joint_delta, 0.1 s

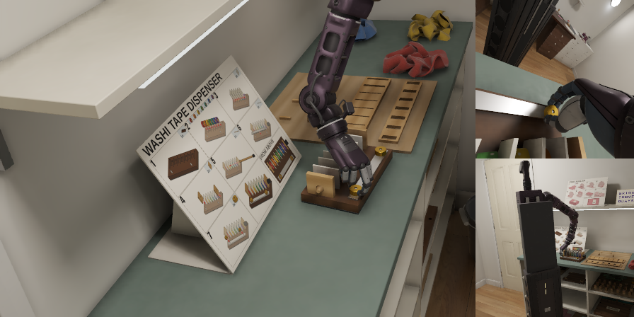R joints 20 60 -82 61 -34 47 34, 235 -344 44, 4 4 -100, -9 100 4, 17, tips 13 26 104, 21 53 105, 7 57 105, -8 36 47, -18 35 43. Torso joints 928. Base. Camera 847 486 785, -33 -78 -53, -87 47 -14

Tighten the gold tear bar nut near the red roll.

R499499502497503501499485t506530486i497487495m498482492r500500500l500500500 B500500500
